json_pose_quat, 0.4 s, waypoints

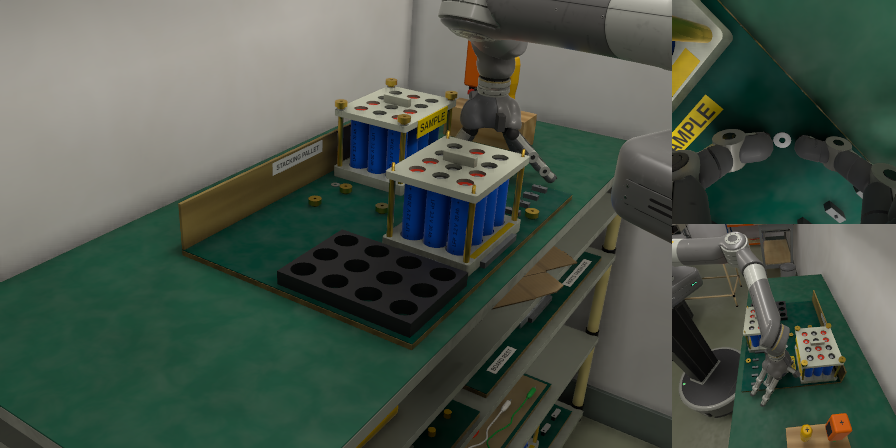R 675 -112 14, 0 0 -100, -37 -93 0, 19, tips 0 -22 158, 30 125 157, 0 20 160, -30 125 157. Base. Camera -393 843 623, 77 -45 -45, -50 -87 2
{"arm": {"position": [0.675, -0.112, 0.014], "rotation": [0.002, -0.982, 0.191, 0.002], "gripper": 0.019, "thumb": [0.000, -0.022, 0.158], "index": [0.030, 0.125, 0.157], "middle": [0.000, 0.020, 0.160], "ring": [-0.030, 0.125, 0.157]}, "base": [0.000, 0.000, 0.000]}

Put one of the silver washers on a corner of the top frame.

{"arm": {"position": [0.674, -0.112, 0.013], "rotation": [0.001, -0.982, 0.190, 0.002], "gripper": 0.009, "thumb": [0.000, -0.017, 0.158], "middle": [0.000, 0.015, 0.160], "ring": [-0.030, 0.125, 0.156]}}
